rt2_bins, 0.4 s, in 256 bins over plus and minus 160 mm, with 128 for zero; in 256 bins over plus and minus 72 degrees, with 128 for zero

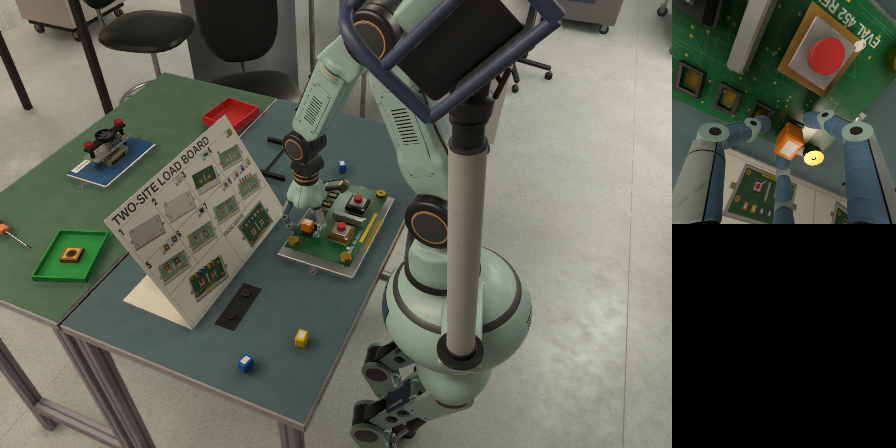R 287 -108 51, 0 0 -100, 17 99 0, 45, tips 0 -26 145, 29 16 146, -28 15 146. Base. Camera 11 847 987, 15 -71 -68, -98 -22 1

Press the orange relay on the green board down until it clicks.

0 128 128 152 128 128 128 183 128 130 128 126 127 128 129 127 128 128 128 128
